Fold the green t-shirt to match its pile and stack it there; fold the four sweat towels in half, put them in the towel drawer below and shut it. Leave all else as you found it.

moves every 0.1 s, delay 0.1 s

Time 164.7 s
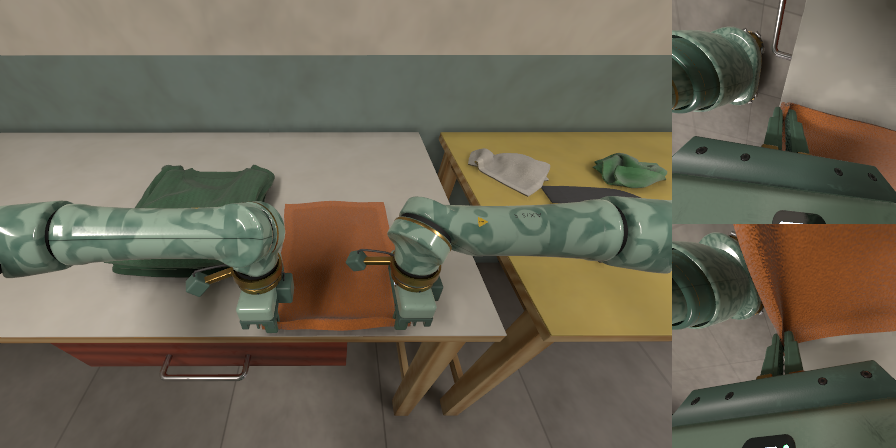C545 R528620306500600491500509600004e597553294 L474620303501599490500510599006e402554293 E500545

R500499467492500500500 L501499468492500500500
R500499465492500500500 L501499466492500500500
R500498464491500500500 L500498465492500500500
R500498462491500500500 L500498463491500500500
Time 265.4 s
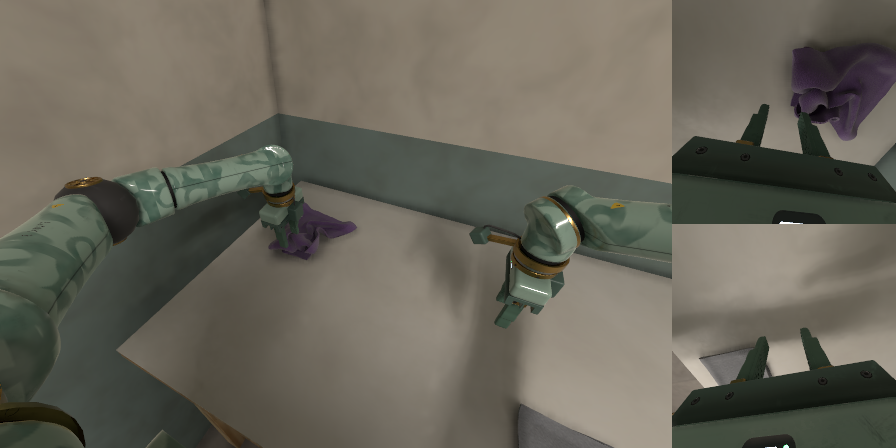C540 R576614323500600500544500590046e601529262 L472623380504600508543491590041e419558325 E526540

R500499500e505506500 L501499500e496510504
Re504506500 Le496509503
Re503505500 L500500499e497508502
R500500500e502503500 L500500499e498506502
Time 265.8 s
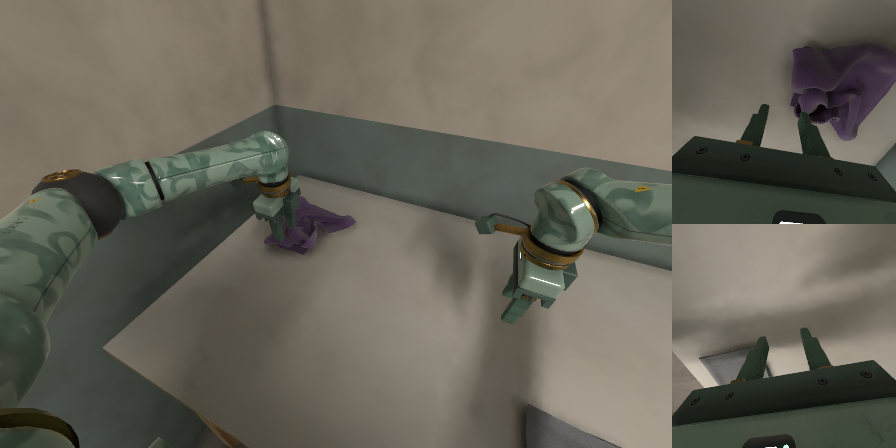C540 R575607320500600500544500590046e602524259 L471616378504600508543491590041e415555323 E526540

hold
hold
hold
hold
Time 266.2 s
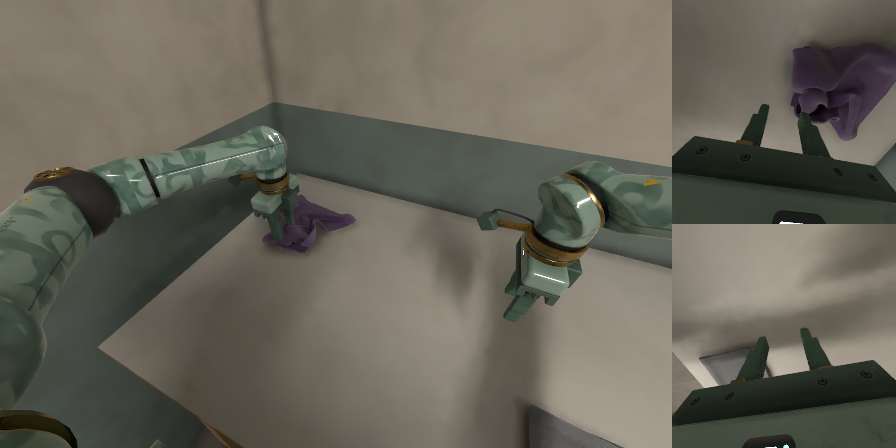C540 R575605320500600500544500590046e602522258 L471614377504600508543491590041e414555323 E526540

hold
L501508497
L503516494
L504524492
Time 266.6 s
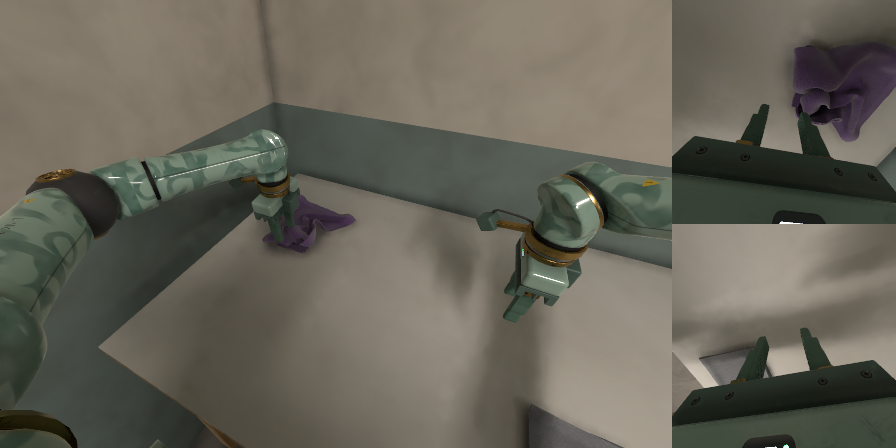C540 R575605320500600500544500590046e602523259 L471616376504600508543491590041e414555323 E526540

L504530493
L503533496
L503532500
L502525502
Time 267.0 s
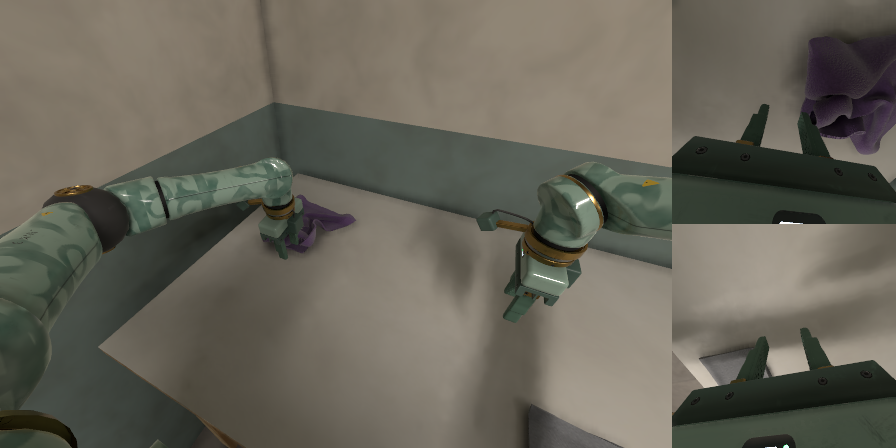C540 R575605320500600500544500590046e602523259 L473630374504600507543492590041e416561323 E526540

L501516503
L501508502
hold
hold
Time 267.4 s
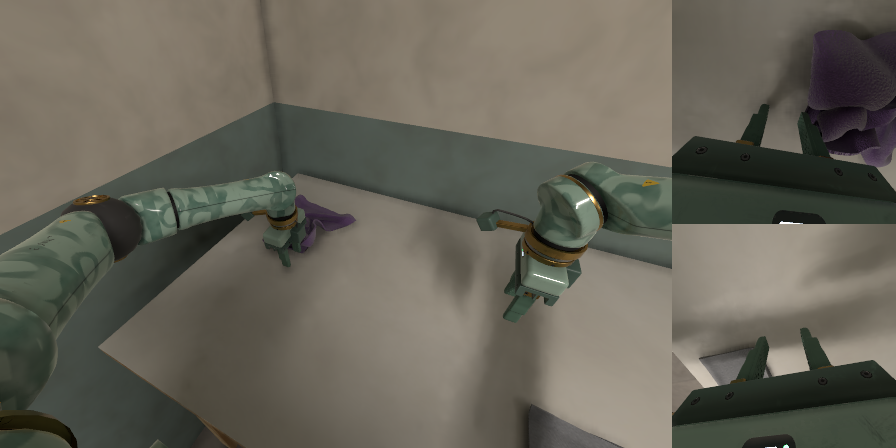C540 R575605320500600500544500590046e602523259 L473636375504600507543492590041e419565323 E526540

hold
L501499502
L502499505
L504500508
L505500510
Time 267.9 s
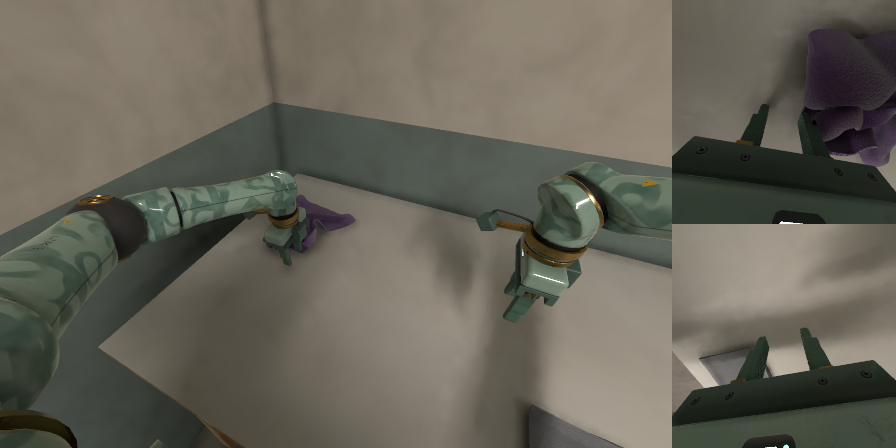C540 R575605320500600500544500590046e602523259 L474636376504600507543492590041e420565323 E526540

L505499510
L505499511
L505499511
L505499511
